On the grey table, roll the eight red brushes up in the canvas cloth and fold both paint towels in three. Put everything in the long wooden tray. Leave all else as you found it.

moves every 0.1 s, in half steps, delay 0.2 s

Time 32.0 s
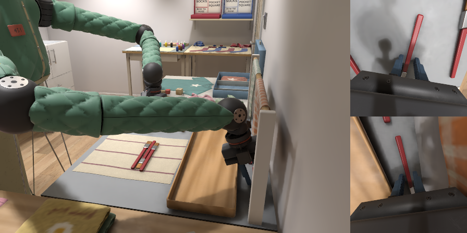C523 R557620422533594493592466480023e418546390 L477623543500600500417500555028e453542665

R496502504502500510500
R496502502502500508500
R498500502502500508500
R498498502500500506500
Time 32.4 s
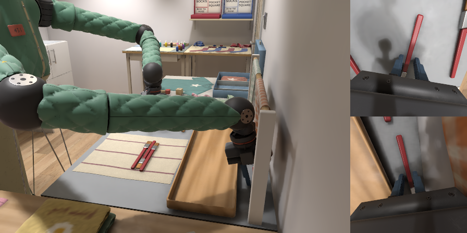C523 R557621422527596494594472480023e420546393 L477623543500600500417500555028e453542665

R498498502500500504500
hold
hold
R498496502
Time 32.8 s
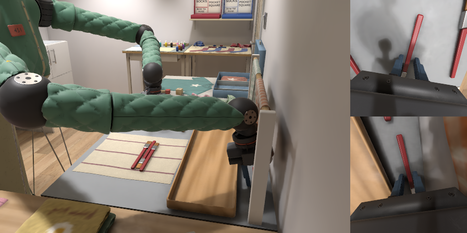C523 R557622422524597495595475480023e422546394 L477623543500600500417500555028e453542665

L498498502500500500496
R498498502
hold
hold
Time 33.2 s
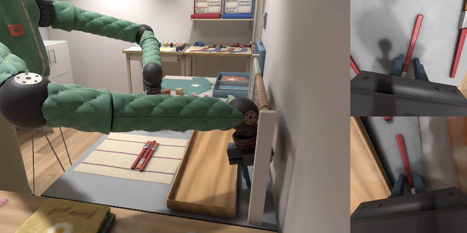C523 R557622422524597495595475480023e422546394 L477623543500600500417500555027e453542665

L498496502500500500496
hold
R498496502500500500496 L498498502500500500496
R498498502
